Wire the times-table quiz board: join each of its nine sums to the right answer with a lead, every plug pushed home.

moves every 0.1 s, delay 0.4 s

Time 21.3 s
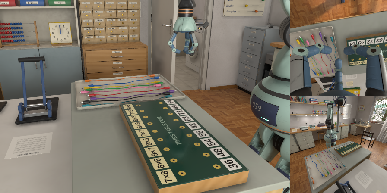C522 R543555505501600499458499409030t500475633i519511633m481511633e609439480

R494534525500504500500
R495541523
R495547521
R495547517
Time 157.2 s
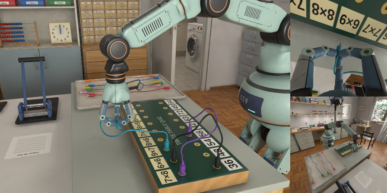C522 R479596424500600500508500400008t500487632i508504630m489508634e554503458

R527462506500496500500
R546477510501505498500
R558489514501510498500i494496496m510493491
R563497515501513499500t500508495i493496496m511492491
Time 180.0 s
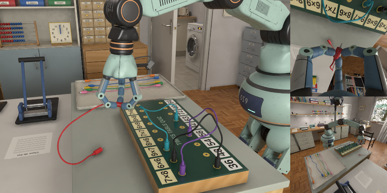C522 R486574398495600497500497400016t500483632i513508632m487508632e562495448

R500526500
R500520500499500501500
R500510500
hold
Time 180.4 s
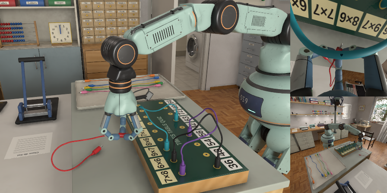C522 R487597399500600500500500400016t500483632i513508632m487508632e558513445

hold
hold
hold
hold
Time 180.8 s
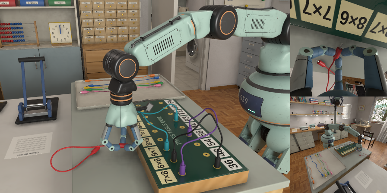C522 R487604399499600500500500400016t500483632i513508632m487508632e558517445

R505502501t500504497i498498499m502496498
R509504502501500499500t500505497i498497498m503496497
R509502502
R507500502500500500500i498497499
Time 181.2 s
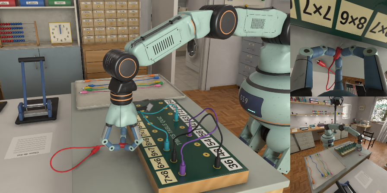C522 R487604399499600500500500400016t500483632i513508632m487508632e558516445

R505498501t500505497m503496498
R503496501t500506497i501495500m504495498
R503494501m505495497
R503494501t500507496i501494498m505494496
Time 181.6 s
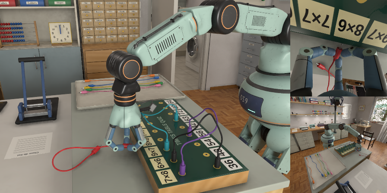C522 R490604399500600500500500400014t500483632i511508631m487507631e558513445

R504495501
R504495501t500506496m505495497
R505495501
R506496501
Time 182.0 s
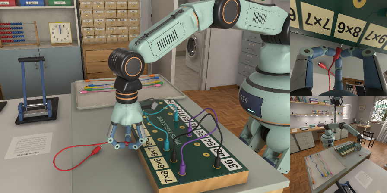C522 R491603400499600500500500400013t500484632i510508632m487507632e559509445

R506497501500500500500
R506498501
R504498501t500506497i499498500
R501499500i498499500m504496497
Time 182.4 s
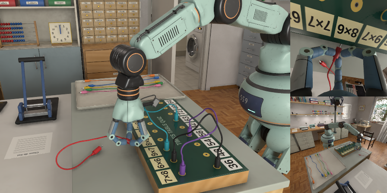C522 R492600400499600500500500400013t500483633i510508632m487506631e560505445

Rt500503499i493500497m506498497
Rt500503499i492499496m507498496
hold
Rt500503499
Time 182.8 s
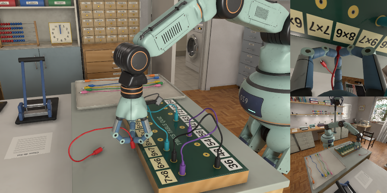C522 R494599401499600500500500400009t500487630i512503631m488505631e561502446

Rt500504498m507497496
R495499499t500505497i492496495m508496495
R486498496m509496495
R478495495499500501500t500506497m509495494
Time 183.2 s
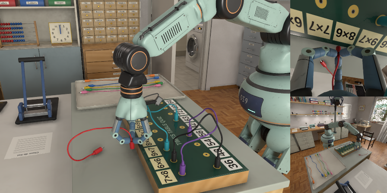C522 R494599400499600500500500400009t500488631i511505632m489506632e561502446

R474487494497500504500i491496494
R478474495497500506500
R489460497498500504500
R506459501500500500500
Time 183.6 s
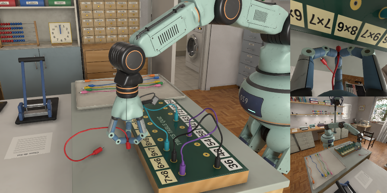C522 R490599399499600500500500400008t500488631i510505632m489506632e560506445

R525469505502500496500
R539484507504500494500
R547494508
R548501509
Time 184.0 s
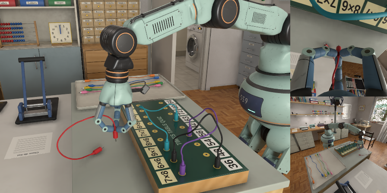C522 R483586397494600496500496400008t500488632i510505632m489506632e559509446

R545504510
R535510507
R519517503
R507518501500500498500
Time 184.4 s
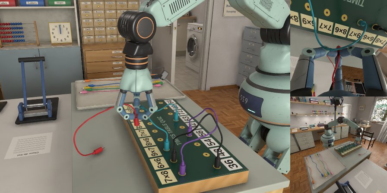C522 R500580401499600500500500400008t500488632i510505632m489506632e566487448

R501510500
R500503501
hold
hold
